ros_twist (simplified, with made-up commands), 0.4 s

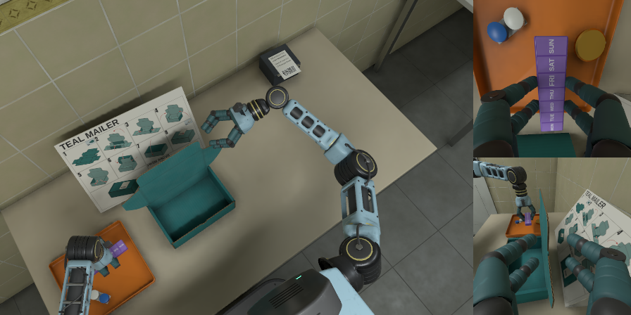R 592 -145 274, 17 94 -29, 99 -16 5, 38, tips 19 -27 131, 19 27 131, -19 27 131, -19 -27 131. L 522 309 86, 9 2 -100, 99 6 10, 31, tips 19 23 131, 19 -24 131, -19 -24 131, -19 23 131. Base. Camera 111 98 1331, 33 -23 -92, -58 -81 -1

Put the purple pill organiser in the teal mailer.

right_twist: {linear: {x: 0.000, y: 0.000, z: 0.000}, angular: {x: 0.00, y: 0.00, z: 0.00}}
right_gripper: {position: 0.038}
right_thumb: {thumb_x: 0.000, thumb_y: 0.000, thumb_z: 0.000}
right_index: {index_x: 0.000, index_y: 0.000, index_z: 0.000}
right_middle: {middle_x: 0.000, middle_y: 0.000, middle_z: 0.000}
right_ring: {ring_x: 0.000, ring_y: 0.000, ring_z: 0.000}
left_twist: {linear: {x: -0.104, y: -0.236, z: 0.062}, angular: {x: 0.00, y: -0.18, z: -0.05}}
left_gripper: {position: 0.016}
left_thumb: {thumb_x: 0.000, thumb_y: 0.000, thumb_z: 0.000}
left_index: {index_x: 0.000, index_y: 0.000, index_z: 0.000}
left_middle: {middle_x: 0.000, middle_y: 0.000, middle_z: 0.000}
left_ring: {ring_x: 0.000, ring_y: 0.000, ring_z: 0.000}
cmd_vel: {linear: {x: 0.000, y: 0.000}, angular: {z: 0.000}}
